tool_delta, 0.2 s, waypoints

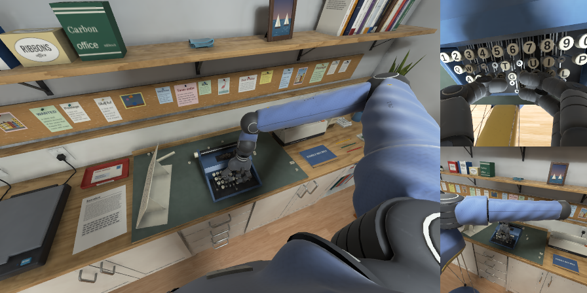R 74 718 462, -13 99 -2, 98 13 17, 18, tips 0 -22 158, 15 18 156, -15 20 160. Base. Head -20 45. Camera 799, 0 71 70, 100 0 0

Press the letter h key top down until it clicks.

R500499504501499500501t500500500i500504507m500500500 B500500500 E500500
